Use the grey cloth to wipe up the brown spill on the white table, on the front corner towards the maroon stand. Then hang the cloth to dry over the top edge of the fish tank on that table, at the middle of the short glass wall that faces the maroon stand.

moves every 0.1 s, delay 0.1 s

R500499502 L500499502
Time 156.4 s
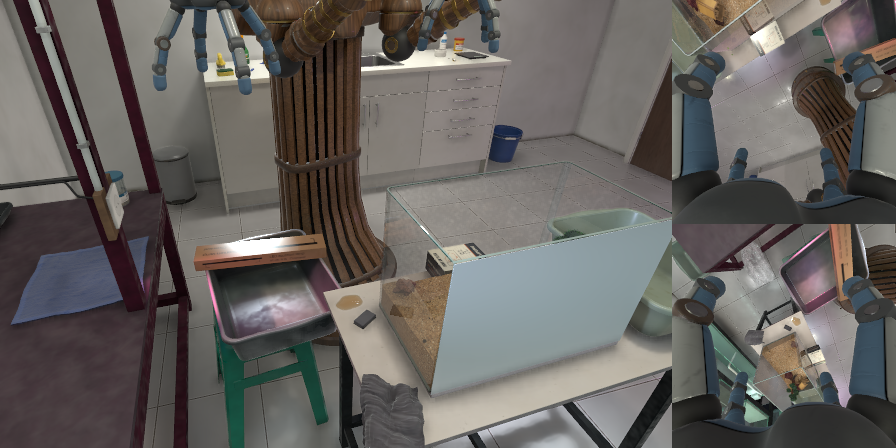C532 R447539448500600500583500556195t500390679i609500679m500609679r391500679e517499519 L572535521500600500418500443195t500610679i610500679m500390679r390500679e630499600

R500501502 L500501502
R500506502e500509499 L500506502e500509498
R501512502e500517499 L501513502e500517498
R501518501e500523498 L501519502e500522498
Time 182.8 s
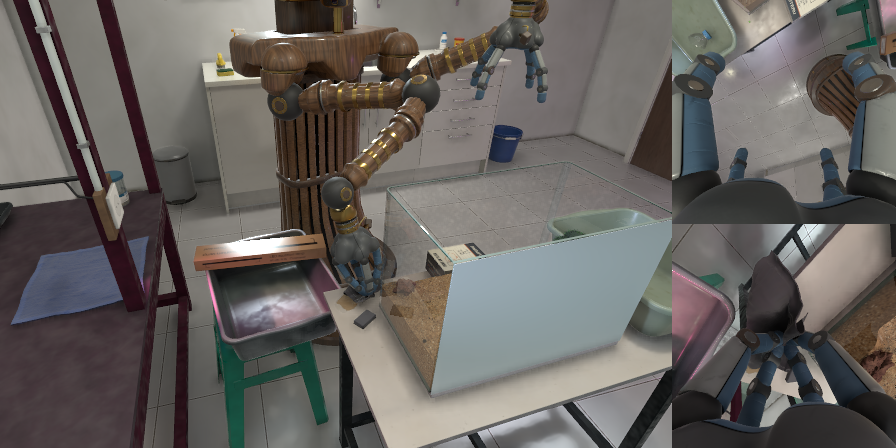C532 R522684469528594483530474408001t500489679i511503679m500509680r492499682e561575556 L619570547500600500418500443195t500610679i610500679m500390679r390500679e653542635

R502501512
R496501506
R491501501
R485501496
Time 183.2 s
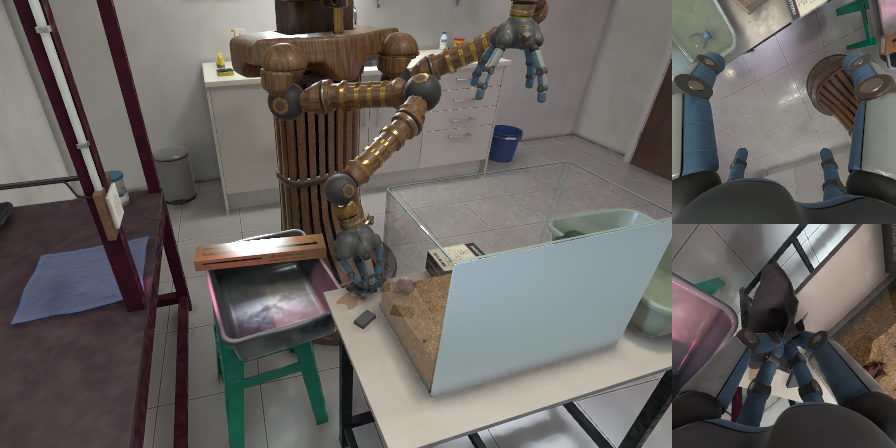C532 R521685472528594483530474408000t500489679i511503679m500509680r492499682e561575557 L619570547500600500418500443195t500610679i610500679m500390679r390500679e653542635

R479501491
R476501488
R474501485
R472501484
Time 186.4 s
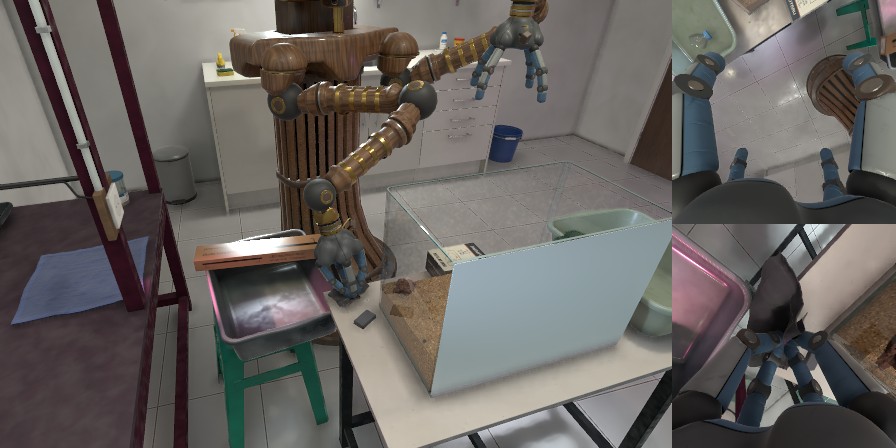C532 R508685464529594483530475408000t500489679i511503679m500509680r492499682e556577545 L619570547500600500418500443195t500610679i610500679m500390679r390500679e653542635

R477501486
R482501488
R488500490
R493501493
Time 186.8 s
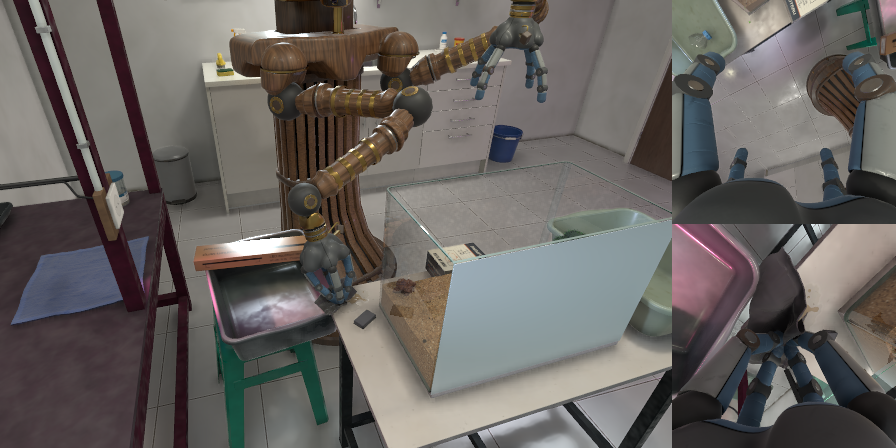C532 R500684458529594484530475408000t500489679i511503679m500509680r492499682e551579535 L619570547500600500418500443195t500610679i610500679m500390679r390500679e653542635

hold
R498500499
hold
hold
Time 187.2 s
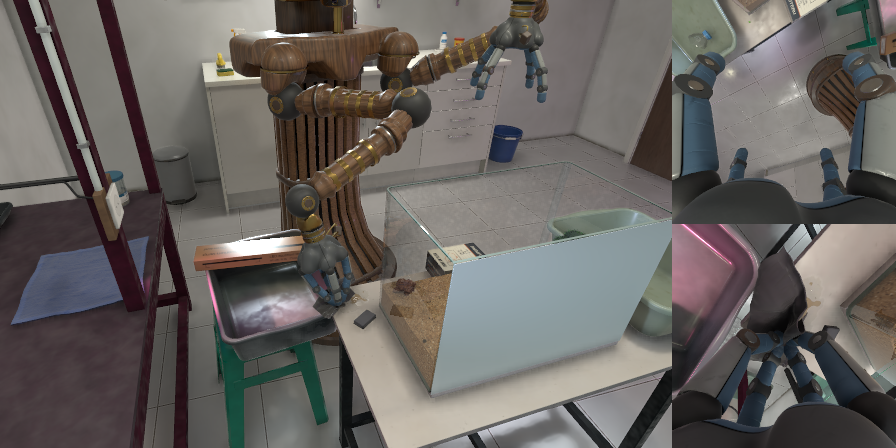C532 R499685457528594483530475408000t500489679i511503679m500509680r492499682e550580534 L619570547500600500418500443195t500610679i610500679m500390679r390500679e653542635

hold
hold
R503501501
R508501502
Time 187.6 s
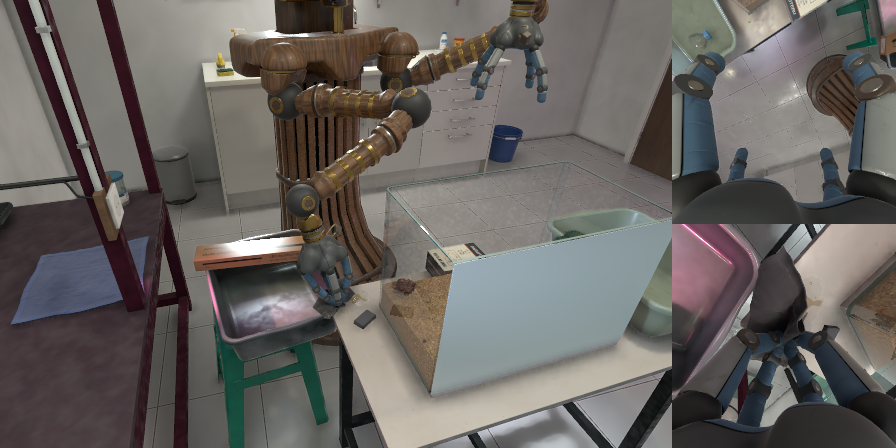C532 R500685457528594483530475408000t500489679i511503679m500509680r492499682e551580535 L619570547500600500418500443195t500610679i610500679m500390679r390500679e653542635

R516501504
R522501506
R526501509
R527501511
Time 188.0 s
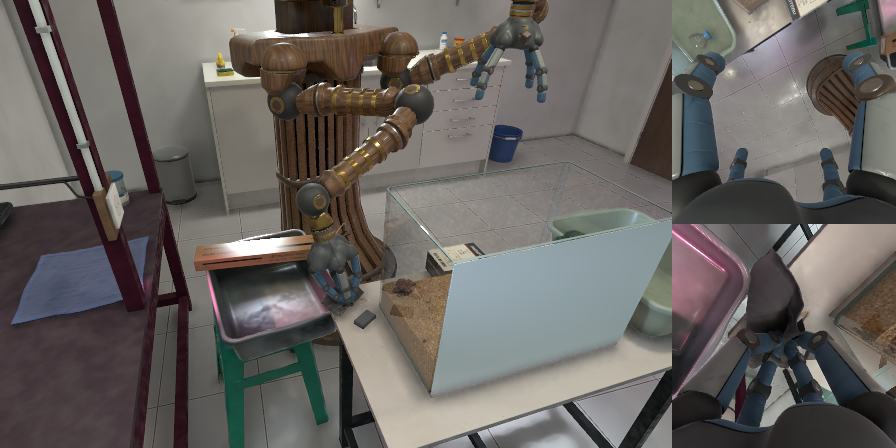C532 R508685459528594483530475408000t500489679i511503679m500509680r492499682e554578541 L619570547500600500418500443195t500610679i610500679m500390679r390500679e653542635

R527501515
R526501519
R525501522e513498529
R524501523e512500529
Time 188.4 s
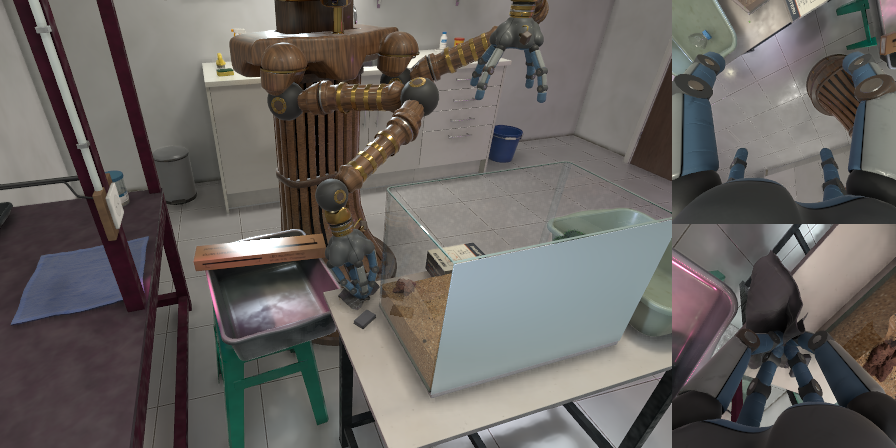C532 R519685467528594483530474408000t500489679i511503679m500509680r492499682e560576553 L619570547500600500418500443195t500610679i610500679m500390679r390500679e653542635

R522501520
R520501516
R515501512
R509501508
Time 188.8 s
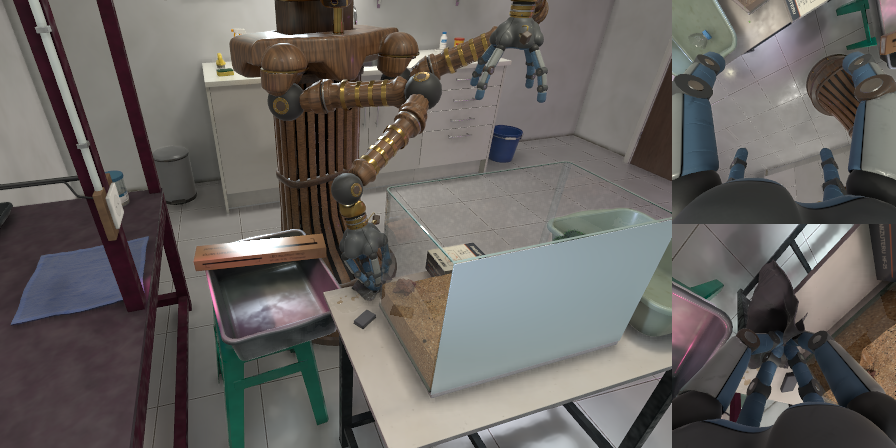C532 R528685474528594483530474408000t500489679i511503679m500509680r492499682e563575563 L619570547500600500418500443195t500610679i610500679m500390679r390500679e653542635

R501501504
R493501501
R485501497
R478501492
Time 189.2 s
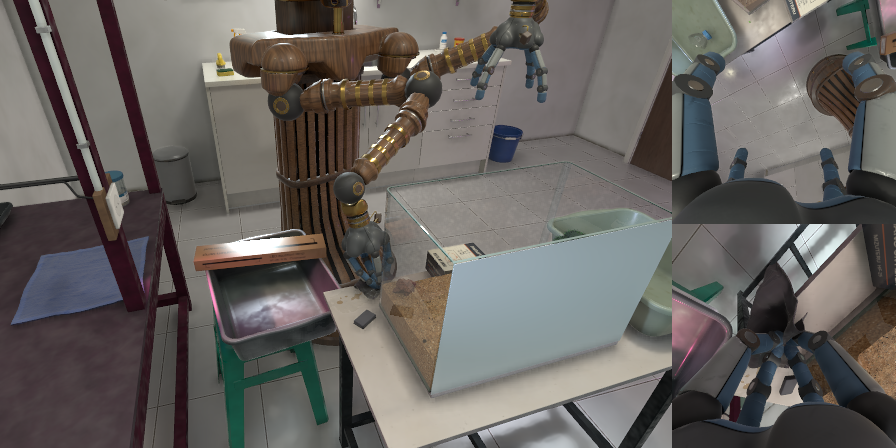C532 R527685474528594483530474408000t500489679i511503679m500509680r492499682e563574563 L619570547500600500418500443195t500610679i610500679m500390679r390500679e653542635

R473501488
R471501485
R470501484
R470501483
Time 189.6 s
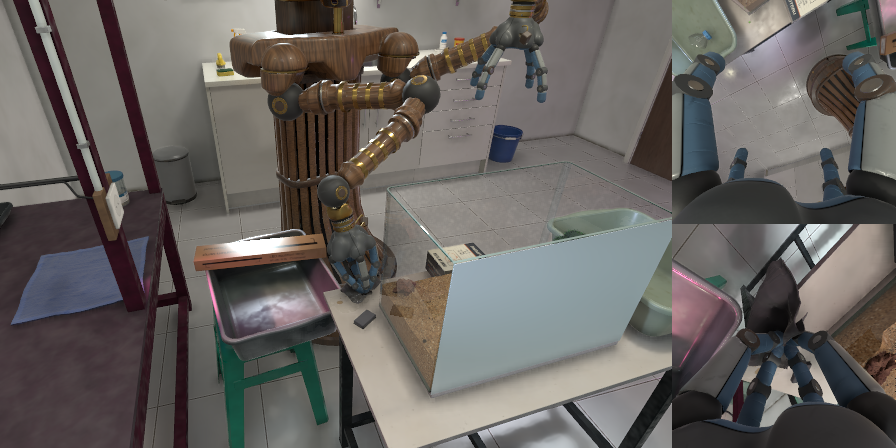C532 R517685469529594483530475408000t500489679i511503679m500509680r492499682e560576554 L619570547500600500418500443195t500610679i610500679m500390679r390500679e653542635

R472501484e488510473
R475501485e490510478
R482501487
R489501488
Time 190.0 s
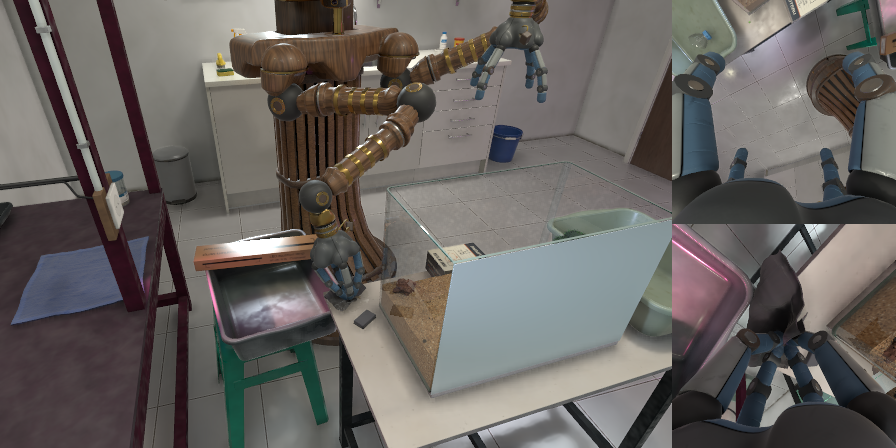C532 R506685462529594483530475408000t500489679i511503679m500509680r492499682e554579541 L619570547500600500418500443195t500610679i610500679m500390679r390500679e653543635

R498501491
R507501495
R517501502
R524501508
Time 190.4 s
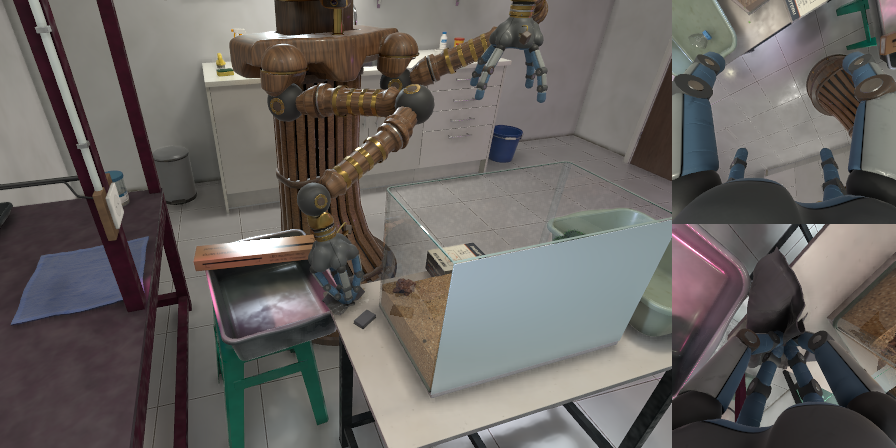C532 R508685460528594483530475408000t500489679i511503679m500509680r492499682e554578541 L619570547500600500417500444195t500610679i610500679m500390679r390500679e653543635

R527501515
R527501519
R525501522
R523501523 L498499500
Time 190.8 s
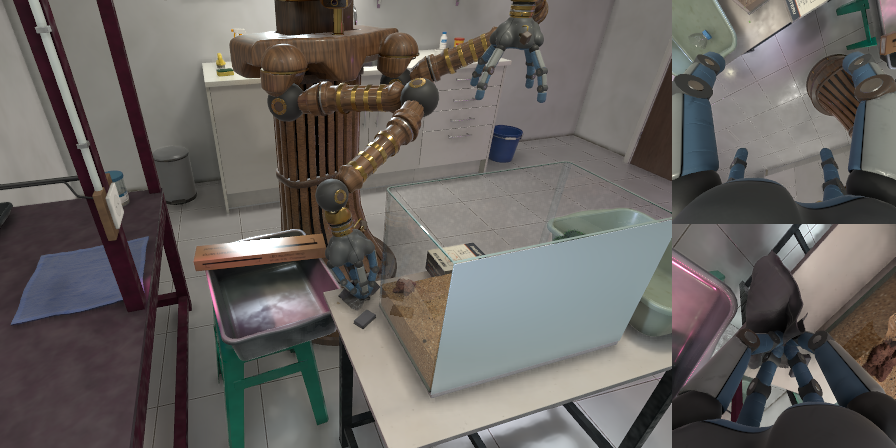C532 R520685467528594483530475408000t500489679i511503679m500509680r492499682e560576553 L619570547500600500418500443195t500610679i610500679m500390679r390500679e653543635

R522501520e510501525
R520501516
R515501512
R509501509
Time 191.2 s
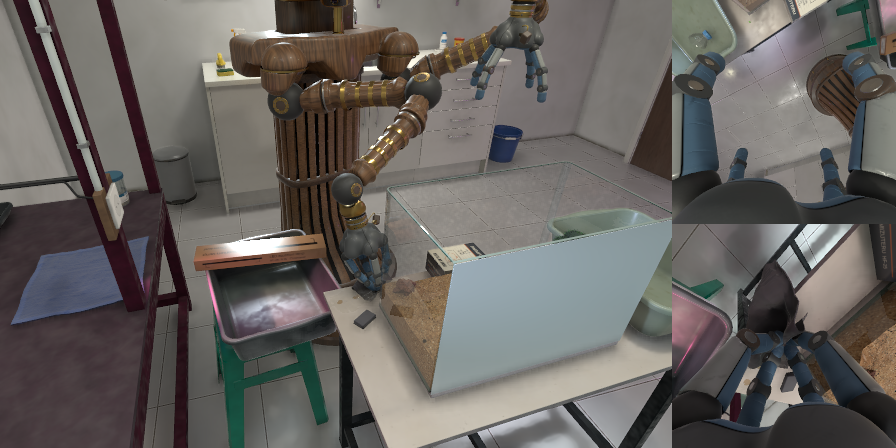C532 R528685474528594483530474408000t500489679i511503679m500509680r492499682e563575563 L619570547500600500418500443195t500610679i610500679m500390679r390500679e653542635

R501501504
R493501500
R485501496
R478501492
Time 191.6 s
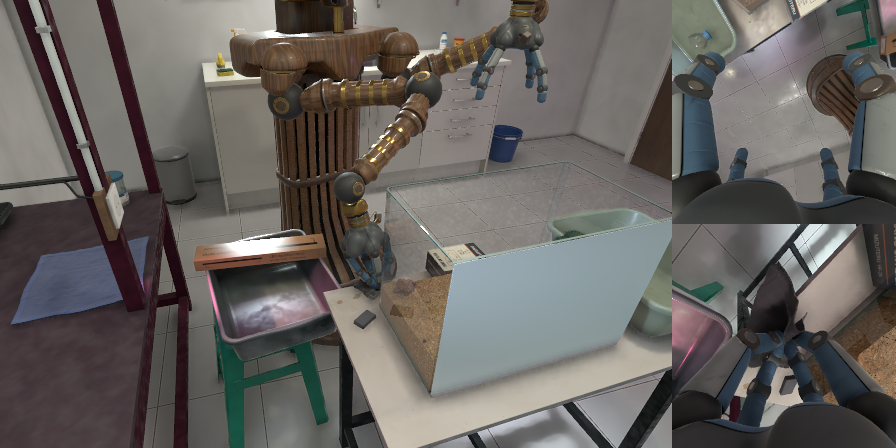C532 R526685474528594483530474408000t500489679i511503679m500509680r492499682e563575562 L619570547500600500418500443195t500610679i610500679m500390679r390500679e653542635

R473501488
R471501485
R470501484
R471501484
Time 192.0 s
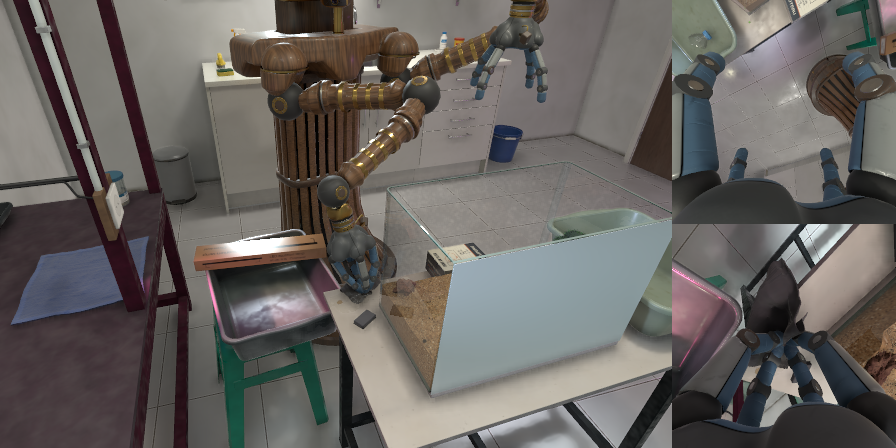C532 R517685469529594483530475408000t500489679i511503679m500509680r492499682e560576554 L619570547500600500417500443195t500610679i610500679m500390679r390500679e653542635

R472501484 L499499501
R475501485
R482501487
R488501488
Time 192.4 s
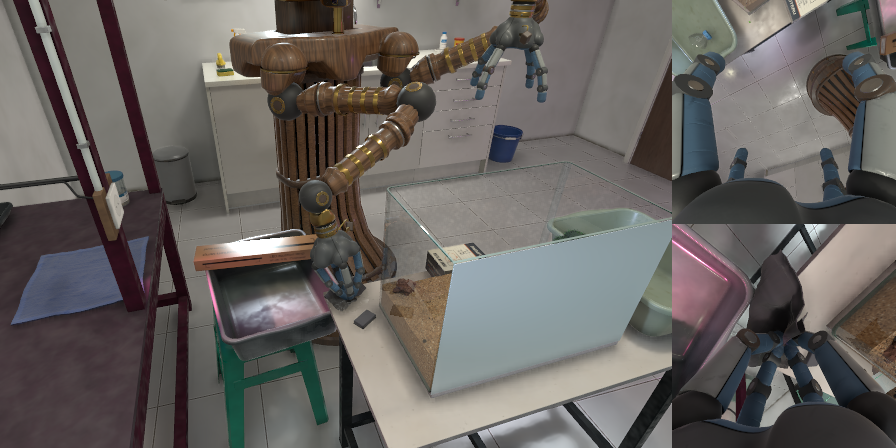C532 R506685462529594483530475408000t500489679i511503679m500509680r492499682e555578542 L619570547500600500418500443195t500610679i610500679m500390679r390500679e653542635

R493501493
hold
hold
hold
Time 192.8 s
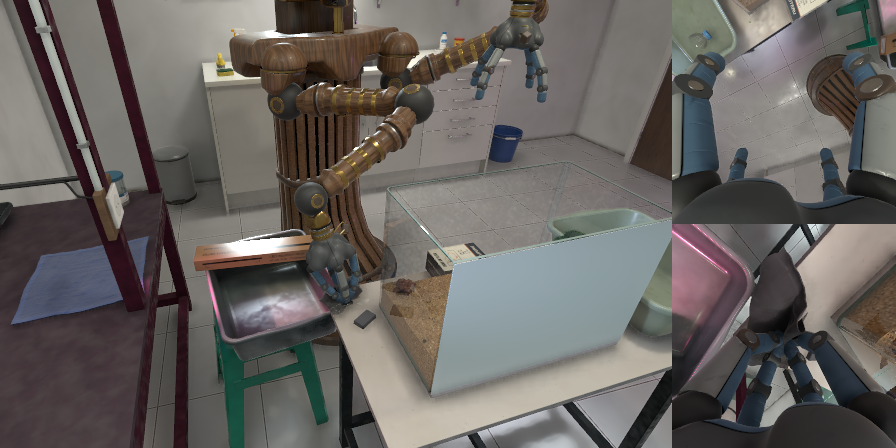C532 R504685460529594483530475408000t500489679i511503679m500509680r492499682e553578539 L619570547500600500418500443195t500610679i610500679m500390679r390500679e653542635

R504500501e502505503
R511500502
R520500506
R525500511
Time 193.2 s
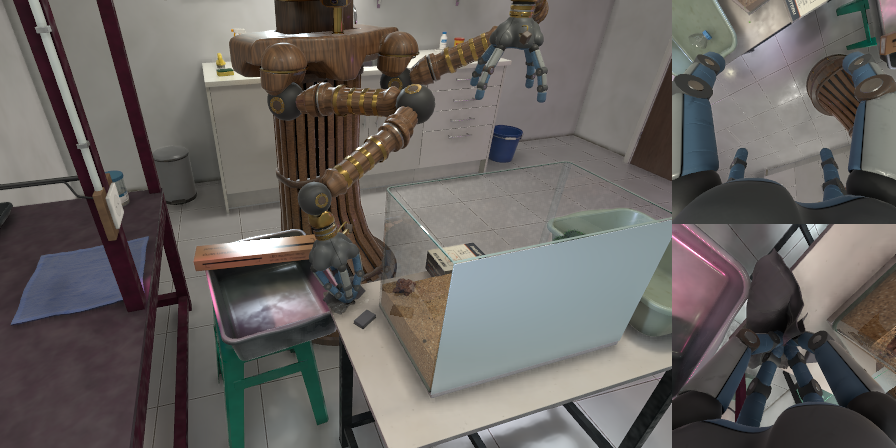C532 R508684460528594483530475408000t500489679i511503679m500509680r492499682e554579541 L619570547500600500417500444195t500610679i610500679m500390679r390500679e653542635

R527500515
R527500517
R525500519 L498499500
R523500520
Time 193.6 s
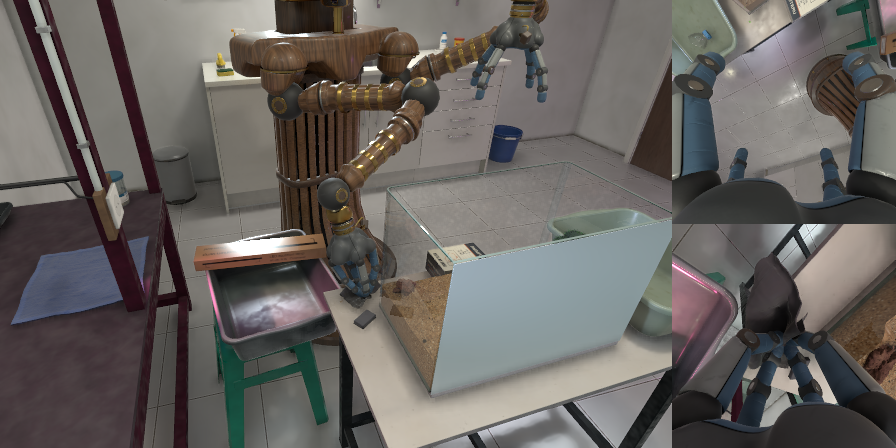C532 R521684468528594483530475408000t500489679i511503679m500509680r492499682e560576554 L619570547500600500418500443195t500610679i610500679m500390679r390500679e653542635

R519500518
R515500516e507502520
R508500515t500525483i464497472m500461469r542501468e505503515
R501500513t500520487i471497480m500468477r534501476e502500508
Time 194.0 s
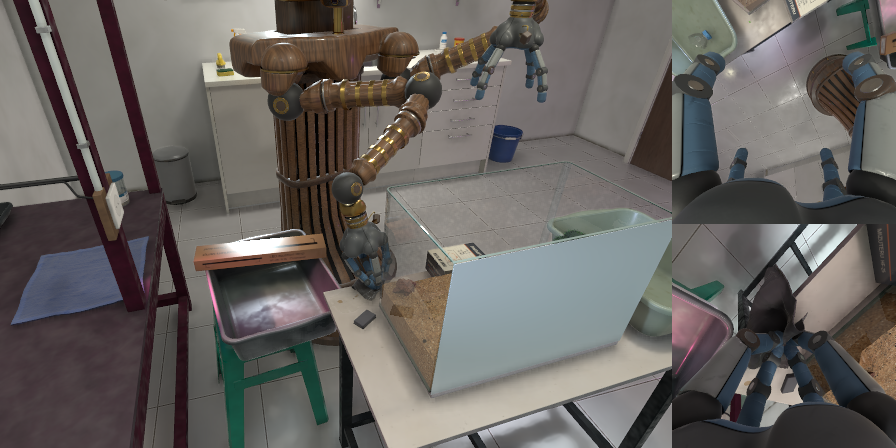C532 R527684475528594483530475408001t500489679i511503679m500509680r492499682e564575564 L619570547500600500418500443195t500610679i610500679m500390679r390500679e653542635

R492500509t500517489i474497483m500472480r531501479
R486500505t500514491i478497486m500476484r527501483
R482500500
R481500495t500515491
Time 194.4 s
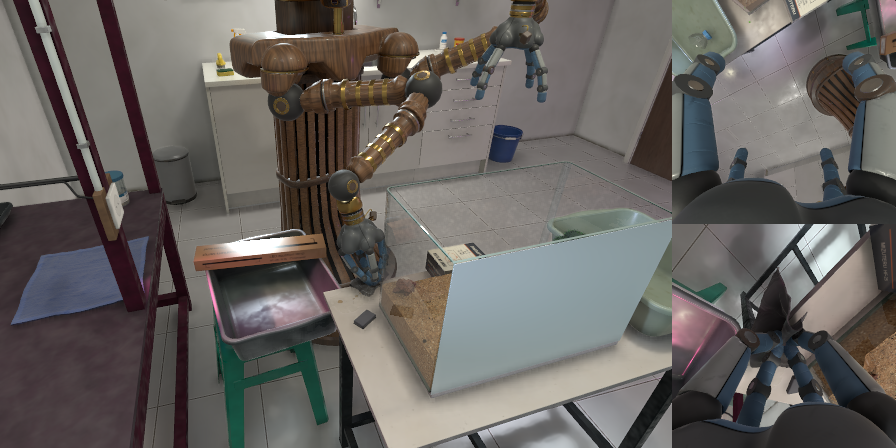C532 R523684478528594483530475408001t500488679i512502679m500509680r491498682e563575563 L619570547500600500418500443195t500610679i610500679m500390679r390500679e653542635

R485500491
R491500490
R500500490t500517490i476498484m500474482r529502481
R508500491t500515491i478498486m500476484r527502483
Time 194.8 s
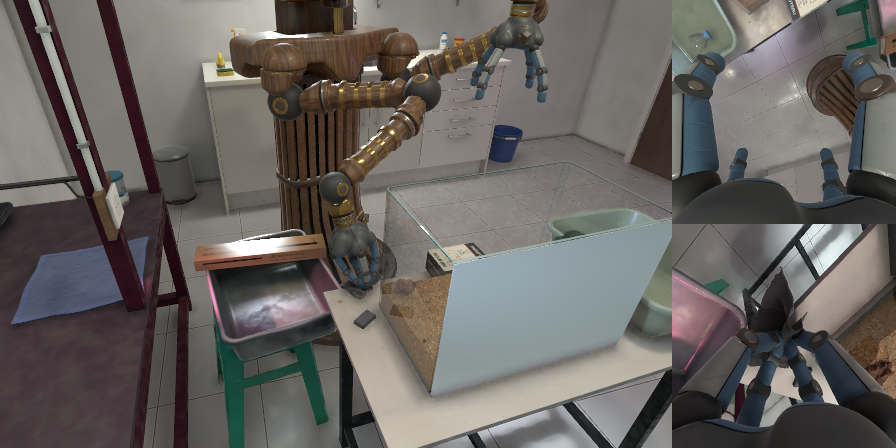C532 R519684474528594483530475408001t500488679i512503679m500509680r491498682e561575557 L619570547500600500418500443195t500610679i610500679m500390679r390500679e653542635

R515500495t500518489i474497483m500471480r531502479
R517500501t500517489m500473481r530502480
R515500508t500517490i476497484m500474482r529502481
R511500512t500516490i477498485m500475483r528502482
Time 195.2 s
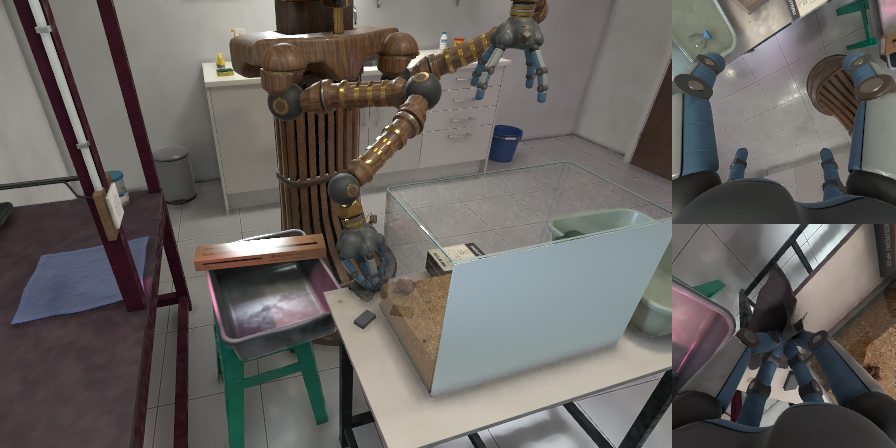C532 R526684474528594483530475408001t500488679i512502679m500509680r491498682e563575561 L619570547500600500417500443195t500610679i610500679m500390679r390500679e653542635

R503500512t500515491i478498486m500476484r527502483
R495500511
R487500506
R482500501e498507490
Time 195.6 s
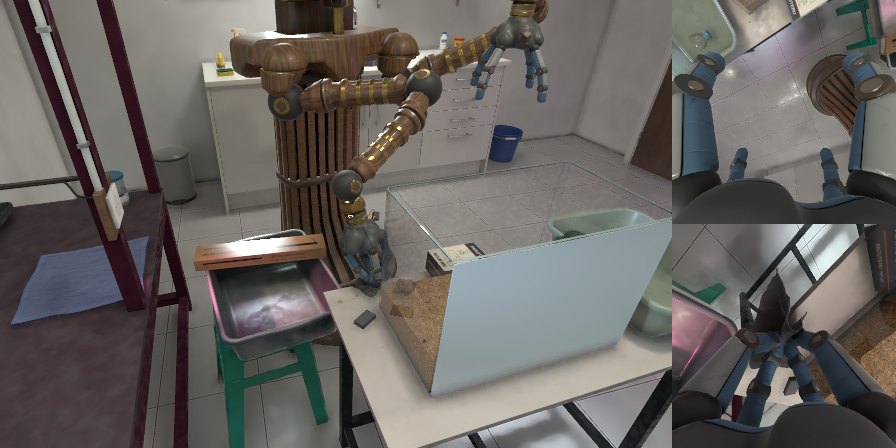C532 R525684478528594483530475408001t500488679i512503679m500509680r491498682e563574564 L619570547500600500418500443195t500610679i610500679m500390679r390500679e653542635

R479500497
R477500494
R476500492t500517490i476497484m500474482r529502481
R476500489t500515491i478497486m500476484r527502483
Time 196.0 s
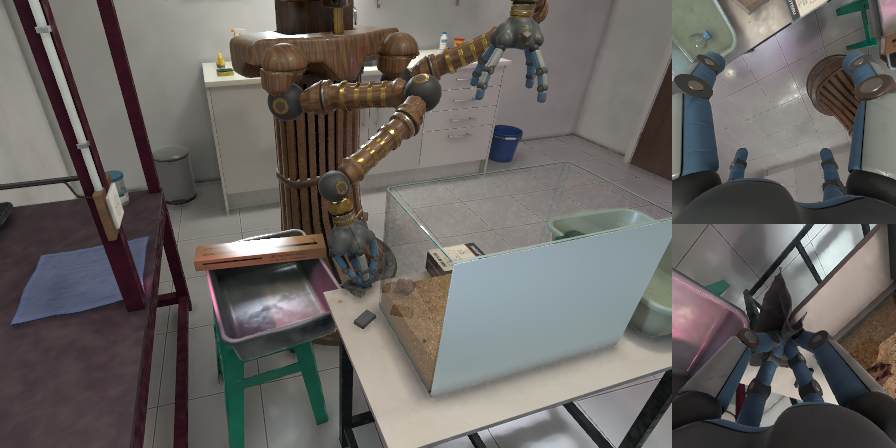C532 R517684476528594483530475408001t500488679i512503679m500509680r491498682e562576559 L619570547500600500418500443195t500610679i610500679m500390679r390500679e653542635

R475500485
R473500482
R474500478
R476500476
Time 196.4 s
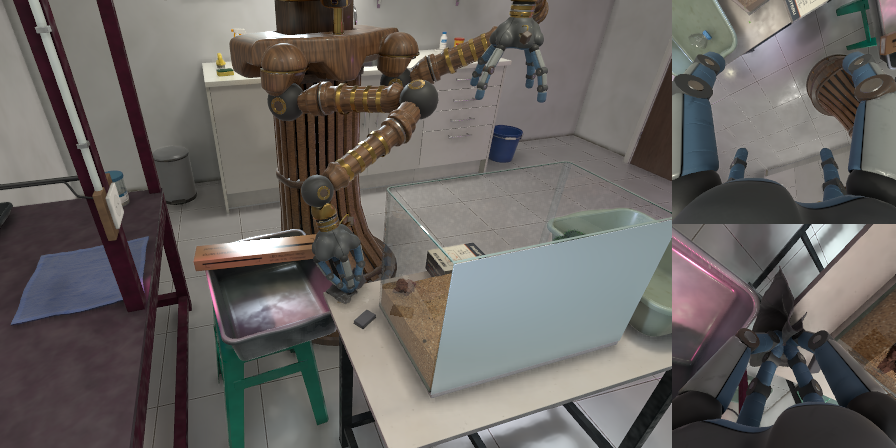C532 R505684468528594483530475408001t500488679i512502679m500509680r491498682e556578544 L619570547500600500418500443195t500610679i610500679m500390679r390500679e653542635

R481500476
R486500478
R492500484
R496500490e496506493
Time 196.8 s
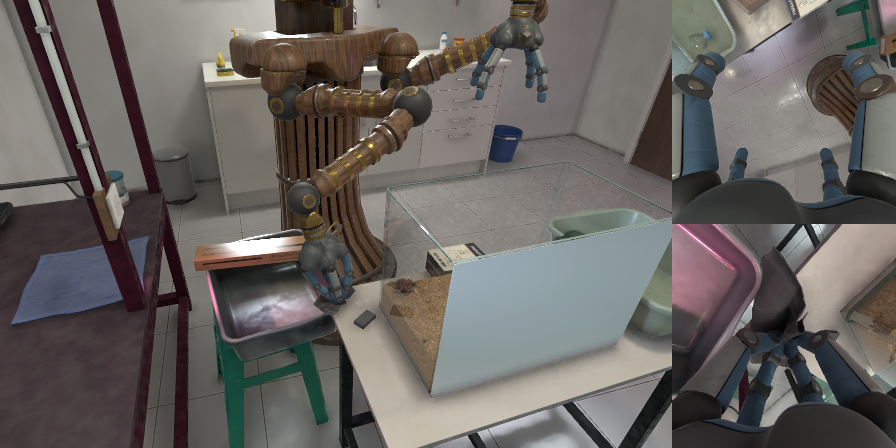C532 R499684458529594484530475408001t500488679i512502679m500509680r491498682e551579535 L619570547500600500418500443195t500610679i610500679m500390679r390500679e653542635

Rt500517490i476498484m500474482r529502481e499505498
R499500499t500516490i477498485m500475483r528502482
Rt500518489i474497483m500472480r531502479
Rt500521486i470497479m500467476r535502475
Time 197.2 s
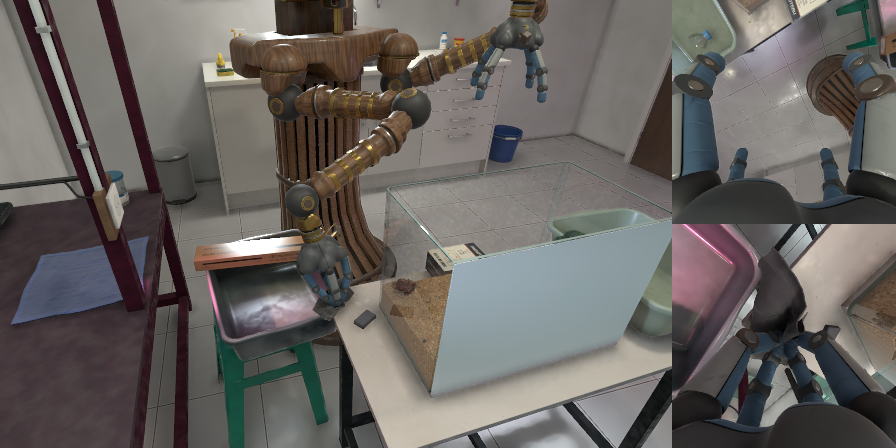C532 R499684457528594484530475408001t500488679i512503679m500509680r491498682e550580534 L619570547500600500418500443195t500610679i610500679m500390679r390500679e653543635

Rt500516490i477497485m500475483r528502482
Rt500515491i478498486m500476484r527502483
R499500503
R500500507
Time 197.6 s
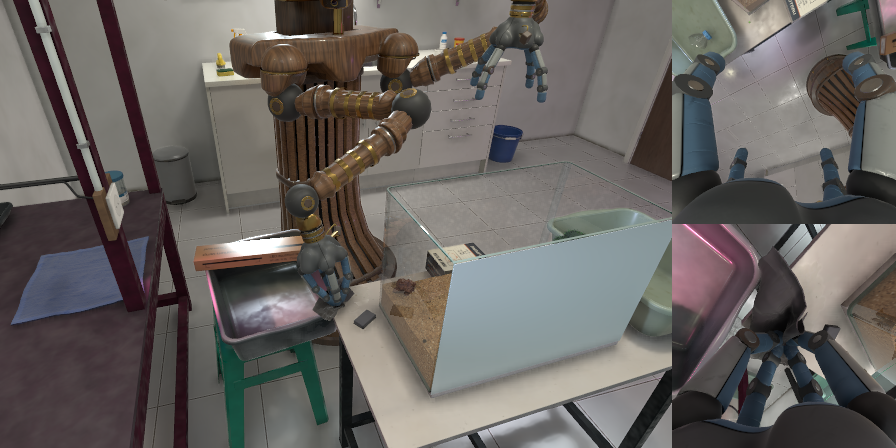C532 R499684458528594483530475408001t500488679i512503679m500509680r491498682e551580535 L619570547500600500418500443195t500610679i610500679m500390679r390500679e653543635

R503500513
R507501520t500517490i476497484m500474482r529502481
R512501524t500519488i472497481m500469478r533502477
R517500524t500522485i468497477m500465474r537502473
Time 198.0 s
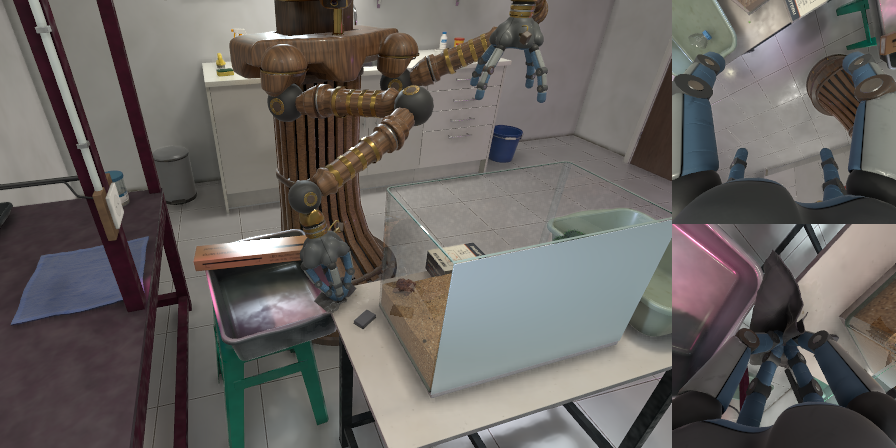C532 R502684465528594483530474408001t500488679i512503679m500509680r491498682e554579541 L619570547500600500418500443195t500610679i610500679m500390679r390500679e653543635

R522501522t500525483i464497473m500462470r541502468
R524501519t500524484i465497474m500463471r540502470e513500526
R525500515t500519488i472497481m500470478r533501477e512500526
R524501510t500522485i468497477m501466474r537502473
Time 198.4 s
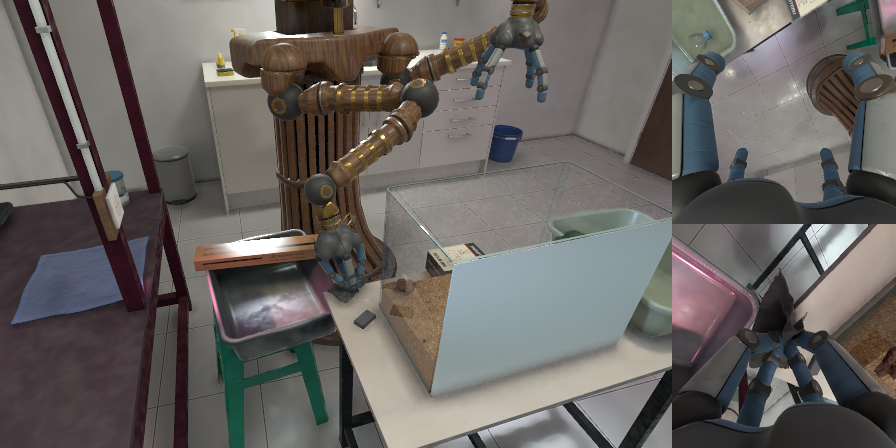C532 R512685473528594483530475408001t500488679i512503679m499509680r491498682e560577553 L619570547500600500418500443195t500610679i610500679m500390679r390500679e653542635

R523500505t500517490i475497484m501473482r530502481
R521500501t500518489i474497483m500472481r531502480 L498499500
R515500495t500521487i470497479m500468477r535502475
R508501490t500524484i466497475m500464472r540502470
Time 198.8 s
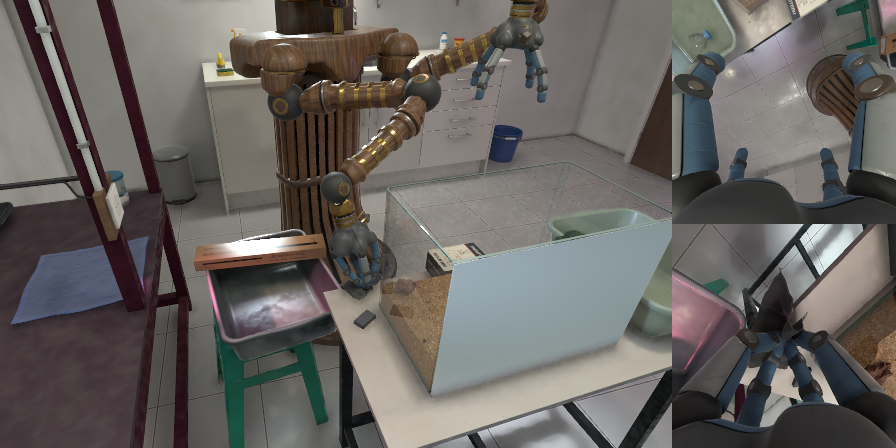C532 R521684474528595483530475408001t500488679i512503679m500509680r491498682e562576559 L619570547500600500418500443195t500610679i610500679m500390679r390500679e653542635

R498501485t500526482i462497471m500460468r543502466
R488500482t500529479i459497466m500457463r547502461
R480500481t500530478i458497465m500455461r548502459
R475500483
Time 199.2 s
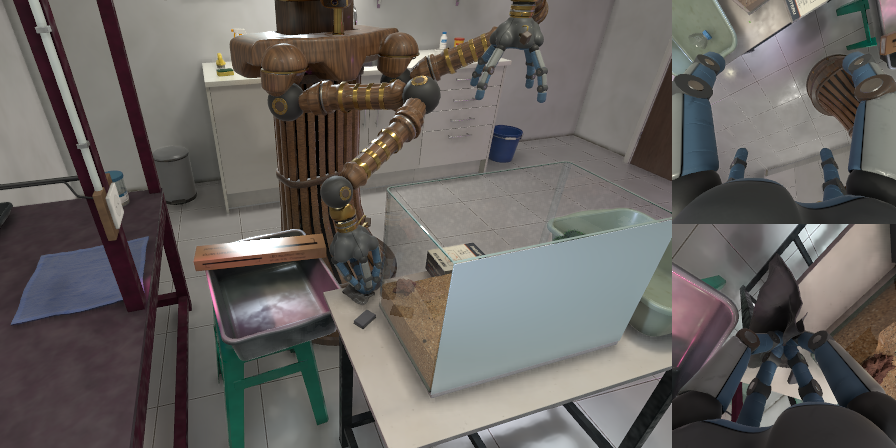C532 R518685467528595484530475408000t500489679i511503679m500509680r492498682e559577552 L619570547500600500418500443195t500610679i610500679m500390679r390500679e653542635

R472500486
R472500488
R475497491
R480491493t500528480i460497468m501458465r545502463e492502485
